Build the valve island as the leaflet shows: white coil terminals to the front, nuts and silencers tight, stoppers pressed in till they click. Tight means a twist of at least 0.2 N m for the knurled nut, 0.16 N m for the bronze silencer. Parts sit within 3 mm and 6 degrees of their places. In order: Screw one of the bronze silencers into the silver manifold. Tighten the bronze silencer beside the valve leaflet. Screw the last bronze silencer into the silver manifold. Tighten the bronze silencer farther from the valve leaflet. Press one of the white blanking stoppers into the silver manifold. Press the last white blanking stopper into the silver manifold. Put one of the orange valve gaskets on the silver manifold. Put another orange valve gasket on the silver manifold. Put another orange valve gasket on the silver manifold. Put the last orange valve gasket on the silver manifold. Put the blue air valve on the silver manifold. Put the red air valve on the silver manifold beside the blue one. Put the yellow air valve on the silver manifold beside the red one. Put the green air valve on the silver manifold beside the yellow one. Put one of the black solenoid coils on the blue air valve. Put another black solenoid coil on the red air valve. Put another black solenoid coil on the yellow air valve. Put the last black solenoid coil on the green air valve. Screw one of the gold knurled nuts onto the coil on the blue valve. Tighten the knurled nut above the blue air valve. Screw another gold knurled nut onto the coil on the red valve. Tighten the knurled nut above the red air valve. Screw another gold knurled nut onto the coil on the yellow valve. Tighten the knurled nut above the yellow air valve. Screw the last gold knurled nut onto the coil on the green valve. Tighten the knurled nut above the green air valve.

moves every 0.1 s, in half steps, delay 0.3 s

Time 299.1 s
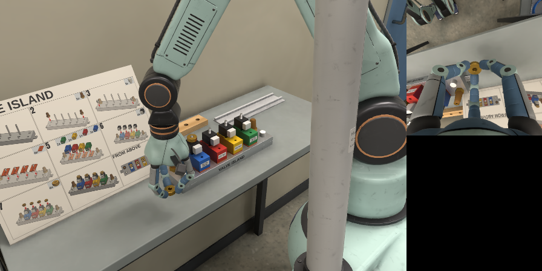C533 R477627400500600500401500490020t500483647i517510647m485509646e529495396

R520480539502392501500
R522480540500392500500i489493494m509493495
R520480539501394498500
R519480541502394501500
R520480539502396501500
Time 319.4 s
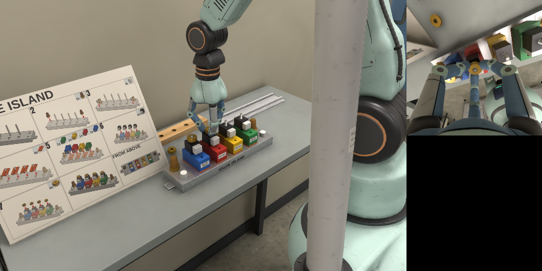C533 R499617445500600500592500461019t500483646i517509646m486509646e545491407

Rt500496500i504502500m496502500
Rt500494500i505503500m494503500
Ri503502500
R500500500500498500500i501501500
R500500500500476500500i499500500
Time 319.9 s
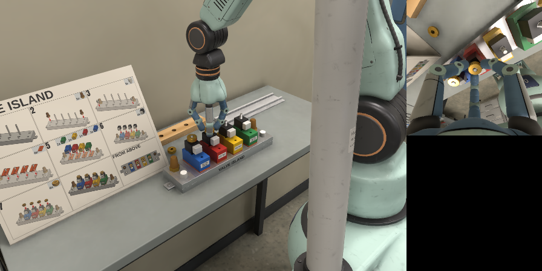C533 R499617445500600500588500453029t500478646i521511646m482511646e545491407

R500500500500448500500
R500500500502420501500
R500500500502400501500
R500500500500392500500
R500500500500386500500
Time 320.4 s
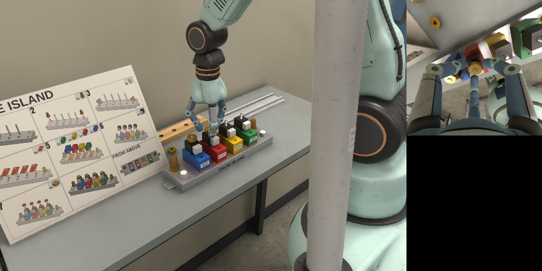C533 R499617445500600500599500488034t500475646i522512646m479513646e545491407

R500500500500386500500
R500500500500388500500
R500500500500390500500
R500500500500390500500
R500500500500390500500
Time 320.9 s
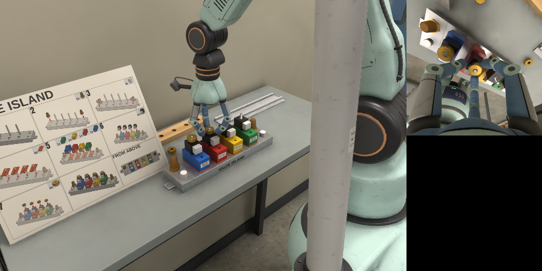C533 R499617445500600500558500582034t500475646i522512646m479513646e545491407

R500500500500390500500
R500500500500404500500
R499500502500424500500t500503500i497499500m502498500
R499500502500452500500t500505500i496498500m504498500
R500500500500480500500i496498500m504498500
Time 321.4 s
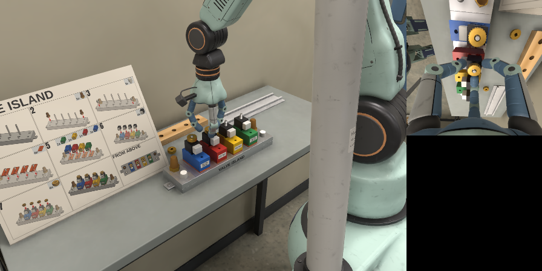C533 R499617445500600500461500592034t500475646i522512646m479513646e545491407

R500500500500494500500t500505500i496498500m504498500
Rt500505500i496498500m504497500
Rt500501500i496497500m499500500
R500500500t500499500i496497500m499500500
R500500500500502500500t500503499i498499499m503498499
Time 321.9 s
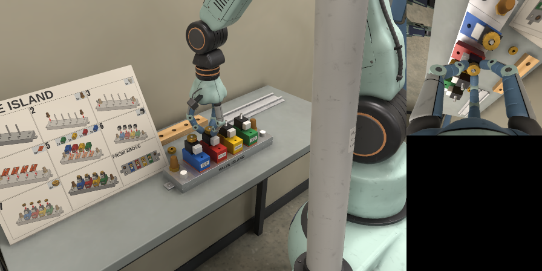C533 R499617445500600500441500581023t500481647i516510647m483511647e545491407

R500500500500524500500t500509497i493496496m510494496
R500500500500552500500t500511496i491495495m512493495
R500500500500578500500t500511495i489494494m512492494
R500500500500600500500i488493493m512491493
R500500500500612500500t500512494i487492492m513489492
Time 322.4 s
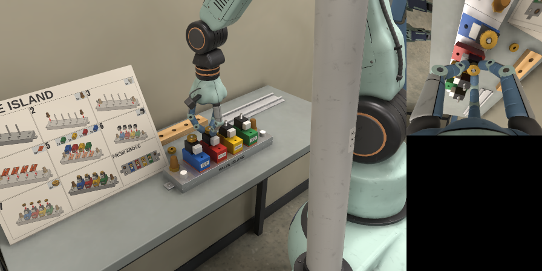C533 R499617445500600500458500591020t500482647i515508646m484511647e545491407

R500500500500614500500t500513494i485491491m515488491
R501500498500614500500
R501500498500612500500i485490491
R501500498500612500500m515487491
R499500497500612500500
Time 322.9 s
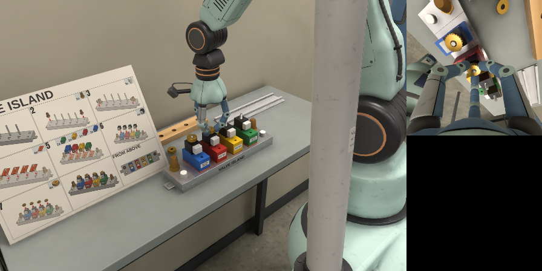C533 R499617445500600500556500583019t500483646i514509646m484511646e545491407

R499500497500612500500
R499500497500612500500
R499500497500596500500
R499500497500578500500t500511495i486493492m512489493
R497498497500550500500t500505498i493497497m504494498
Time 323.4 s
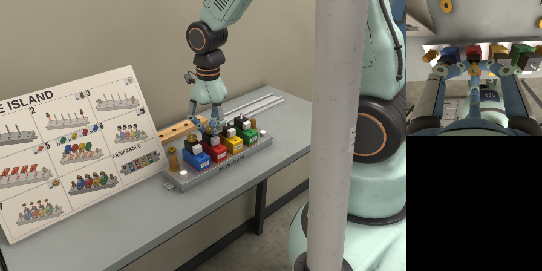C533 R499617445500600500600500491019t500483646i515508646m486511646e545491407

R498500499500520500500t500499500i499501500m498500500
R498500499500506500500t500497500i500503500m496500500
Rt500496500i502504500m495501500
Rt500494499i504505499m493501500
Rt500495500i504504499m495500500
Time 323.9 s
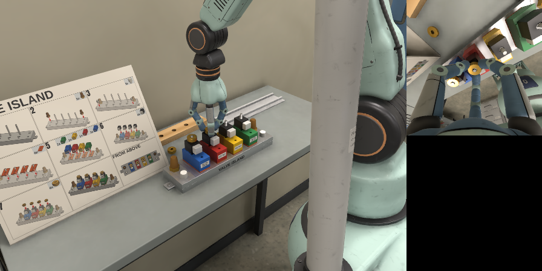C533 R499617445500600500588500453023t500481647i518508647m485513646e545491407

Ri502502500
R500500500500480500500
R501500498500456500500
R503500499500432500500
R502500501499414502500
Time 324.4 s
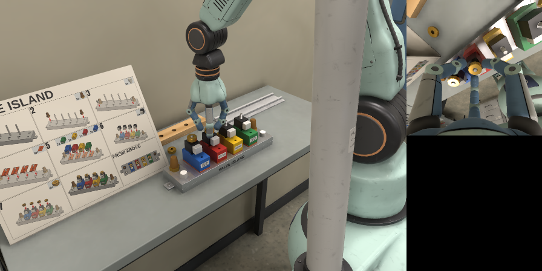C533 R499617445500600500591500459034t500475647i522513646m479513646e545491407

R500500500499406502500
R500500500500402500500
R500500500500404500500
R500500500500406500500
R500500500502416501500
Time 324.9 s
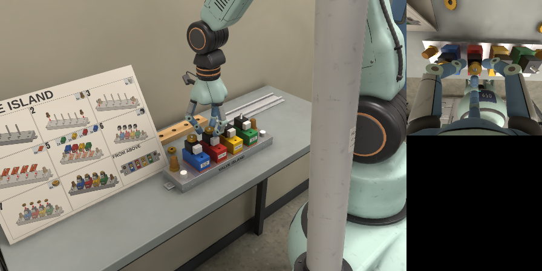C533 R499617445500600500593500537034t500475647i522513646m479513646e545491407

R500500500500432500500t500504500i497498500m502498500
R500500500500458500500t500505500i496498500m503497500
R500502500500484500500t500505500i496498500m503498500
R500500500500496500500t500505500i496498500m504498500
Rt500505500i496498500m504498500
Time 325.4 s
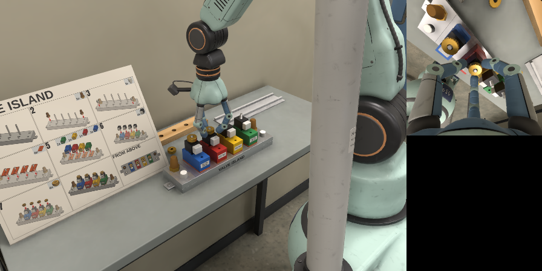C533 R499617445500600500549500587029t500478647i520511647m480512646e545491407

Rt500505500i496497500m504498500
Rt500502499i497498499m502499499
Rt500510495i487492493m512493494
Rt500518490i478487485m521488486
R500500500500504500500t500521488i473485482m525485483
R500500500500514500500m524486484
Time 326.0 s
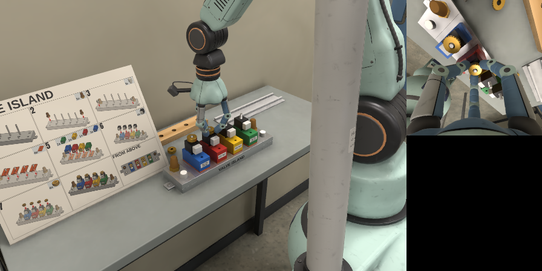C533 R499617445500600500547500588020t500483647i516509647m484509646e545491407

R500498500500524500500
R500498500500538500500
R500500500500552500500
R500500500500548500500
R500498500500542500500t500515493i477494488m516485489
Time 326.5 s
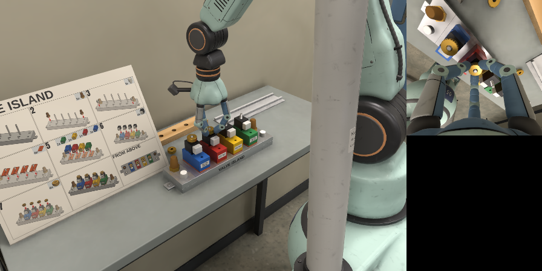C533 R499618445500600500563500578018t500484646i517507646m486510645e545491407

R500498500500552500500t500514493i477497488m514484489
R500500500500570500500t500516491i474497486m516481487
R500500500500578500500t500518490i471496484m518479485
R503498499500576500500t500519490i470496483m519477484
R503498499500570500500i469497483m518476484
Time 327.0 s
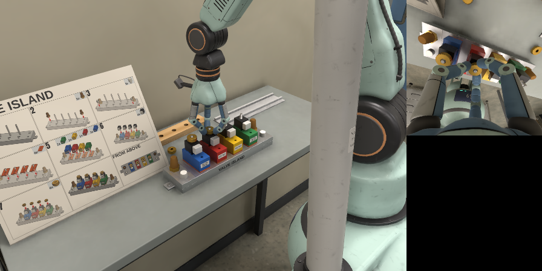C533 R499618445500600500593500536018t500485646i517504646m487513645e545491407

R503500499498562499500i469499483m517475484
R501500498498554499500i468501483m516474484
R502498496500544500500
R503498497500532500500i467503484m515471484
R503498497500524500500t501519489i467505483m514470483
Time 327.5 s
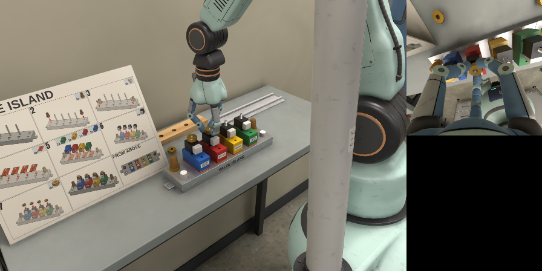C533 R499618445500600500597500475018t500485646i518502645m489515645e545491407

R502498496501516498500t501519489i467506484m513469483
R502498496501510498500
Rt501519489i467507484m513467483
Rt502519489
Rt502519489
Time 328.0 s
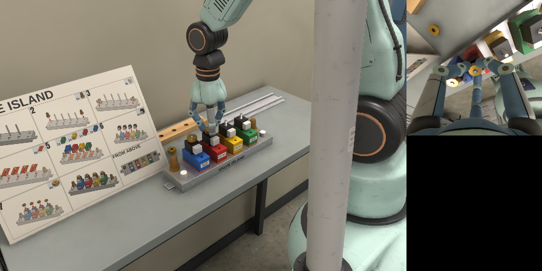C533 R499618445500600500590500457018t500485646i517501645m489515645e545491407

Rt502519489
Rt501517491i471502485m515473484
Rt501507497i487501495m507488495
Rt500499500i500501500m499500500
Rt500497500i502502500m497501500
Rt500496500i503504500m495502500
Rt500492500i505507500m490501501
Rt500492500i504510501m492498501
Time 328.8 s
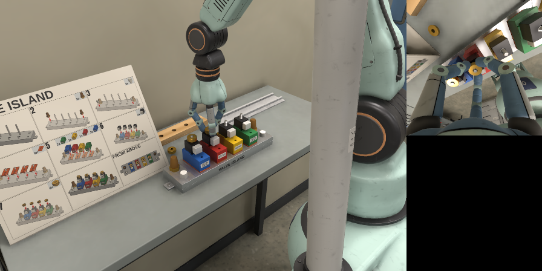C533 R499617445500600500590500456023t500482646i520500646m488516645e545491407

Rt500495500i501510501m494497501
Ri499506501
hold
Rm499499500
hold
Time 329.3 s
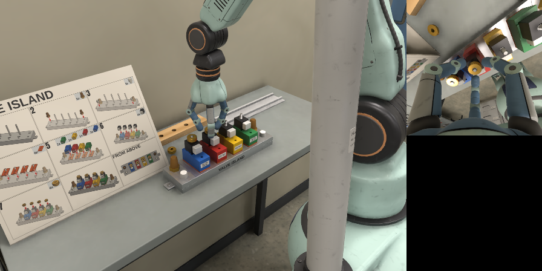C533 R499617445500600500590500456036t500474646i523512646m479514646e545491407

hold
R500484500500498500500
R500470500500492500500
R498474499499464502500
R495484502499434502500
R491490505499414502500
R486492507499400502500
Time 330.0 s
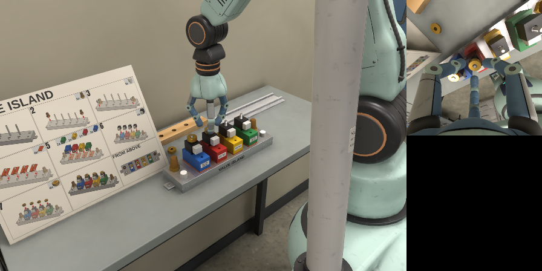C533 R499613445499600500595501468036t500474646i523513647m478513646e547490404

R483496508499396502500
R483500508501396503500
R483504508501398503500
R482504507500396504500
R482506507500398504500
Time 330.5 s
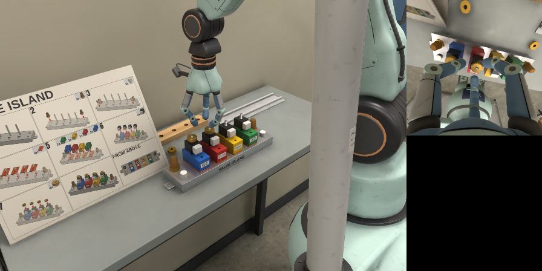C533 R495611447498600499583502555036t500474646i523513647m478513646e546490406

R483506508502396505500
R483506508502396505500
R483506508502398505500
R483508508504398506500
R484508506504396506500
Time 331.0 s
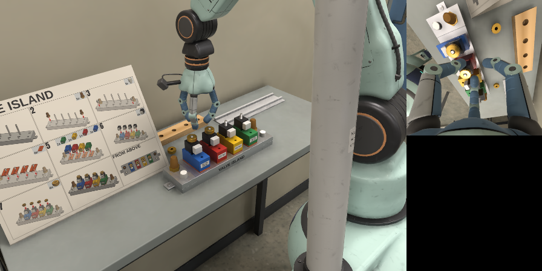C533 R490613449497600497498503600036t500474646i523513647m478513646e542492408

R484508506504396506500
R483508508504398506500
R485508509504398506500
R484508506504396506500
R484508506506400507500
